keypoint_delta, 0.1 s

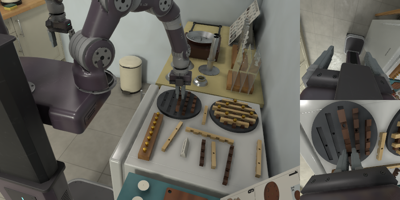R 164 636 848, 10 99 -6, 96 -11 -24, 13. L -396 473 1006, 0 100 0, 96 0 -27, 94. Base. Camera 704, 2 62 79, 100 -3 0

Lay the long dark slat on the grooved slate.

R500511511514499499488502504 L500500500500500500500500500 B500500500
